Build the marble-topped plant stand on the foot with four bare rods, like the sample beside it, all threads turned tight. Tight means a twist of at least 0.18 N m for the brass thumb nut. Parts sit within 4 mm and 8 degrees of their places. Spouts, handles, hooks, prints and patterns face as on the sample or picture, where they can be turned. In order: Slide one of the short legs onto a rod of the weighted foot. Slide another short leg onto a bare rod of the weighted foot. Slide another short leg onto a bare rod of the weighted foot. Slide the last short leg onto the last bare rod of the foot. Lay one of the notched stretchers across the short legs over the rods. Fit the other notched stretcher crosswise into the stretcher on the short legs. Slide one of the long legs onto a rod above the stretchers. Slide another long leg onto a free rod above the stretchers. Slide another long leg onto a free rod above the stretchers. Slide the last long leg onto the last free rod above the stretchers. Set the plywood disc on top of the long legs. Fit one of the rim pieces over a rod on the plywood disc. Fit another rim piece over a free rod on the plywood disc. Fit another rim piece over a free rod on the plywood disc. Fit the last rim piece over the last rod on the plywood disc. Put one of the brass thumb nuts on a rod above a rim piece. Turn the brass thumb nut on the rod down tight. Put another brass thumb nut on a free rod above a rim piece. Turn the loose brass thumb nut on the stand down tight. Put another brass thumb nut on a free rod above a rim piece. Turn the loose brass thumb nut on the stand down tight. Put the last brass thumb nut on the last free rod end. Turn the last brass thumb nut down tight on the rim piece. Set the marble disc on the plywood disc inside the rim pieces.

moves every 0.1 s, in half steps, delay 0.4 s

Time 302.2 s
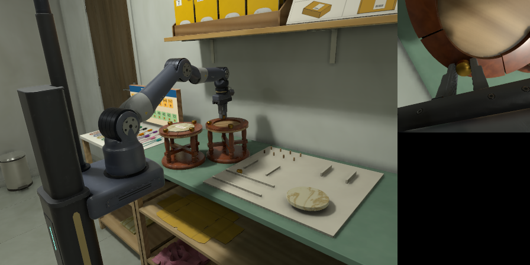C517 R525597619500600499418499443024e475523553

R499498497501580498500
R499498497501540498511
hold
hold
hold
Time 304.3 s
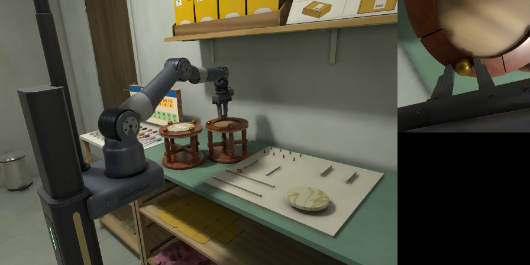C517 R525597619500600499449500414035e475523553

R499498497498388499500
R499498497498388499500
R499498497500388500500
R499498497499388502500
R499498497500388500500
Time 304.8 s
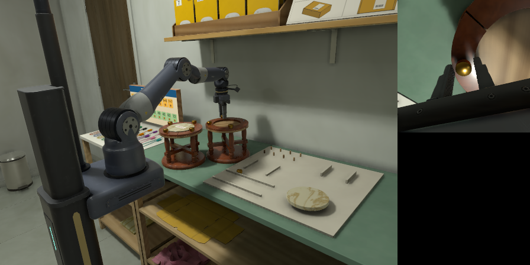C517 R525597620500600500548500412035e475523553

R499498497500388500500
R499498497500388500500
R501498498500388500500
R501498498500386500500
R499498497500394500465
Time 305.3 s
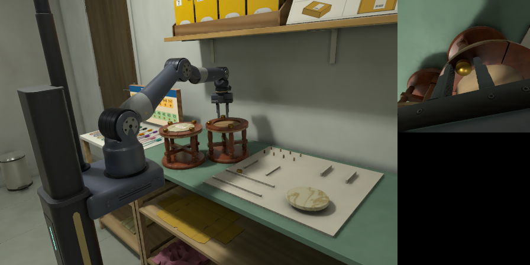C517 R525597619500600500600500497035e475523553

R499500497500426500500
R499498497500464500500
R499498497500486500500
hold
hold
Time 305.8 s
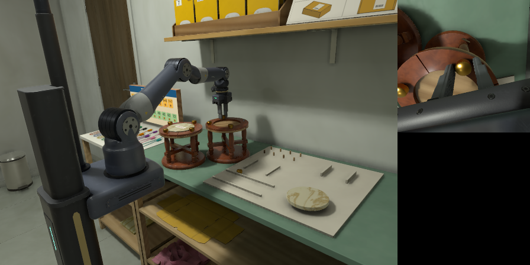C517 R525597619500600499557501582026e475523553

R499498497500546500500
R499498497500592500500
R499498497500610500500
R499498497500608500500
R499498497501608498500
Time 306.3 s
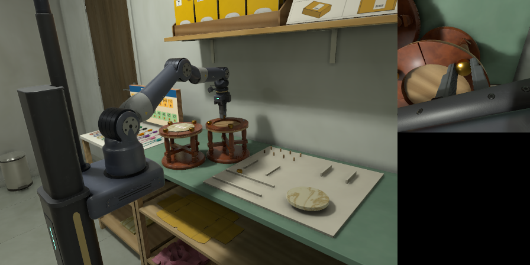C517 R525597619500600499558501581025e475523553

R499498497501610498500
R499498497500608500500
R499498497500610500500
R501498498501610498500
R501498498501610498500
